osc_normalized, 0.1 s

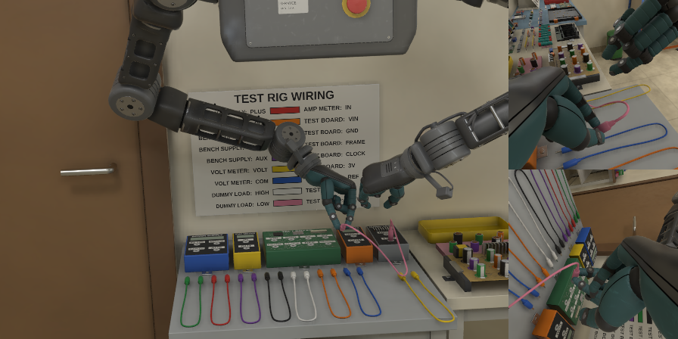R 113 -139 192, 70 -4 -71, 10 99 3, 13, tips 15 27 124, 15 67 126, 7 43 74, -10 40 66. L 163 -72 138, -50 0 -86, -1 100 0, 0, tips 15 -37 125, 16 -58 126, 7 -44 63, -10 -42 56. Base. Camera -1296 153 610, 97 -3 -23, -4 -100 -4

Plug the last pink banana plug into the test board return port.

[-0.013, 0.105, -0.008, -0.015, -0.086, 0.037, 0.73, 0.000, 0.000, 0.000, 0.000, 0.000, 0.000, 0.000, 0.000, 0.000, 0.000, 0.000, 0.000, 0.000, 0.000, 0.000, 0.000, 0.000, 0.000, 1.00, 0.000, 0.000, 0.000, 0.000, 0.000, 0.000, 0.000, 0.000, 0.000, 0.000, 0.000, 0.000, 0.000, 0.000, 0.000]
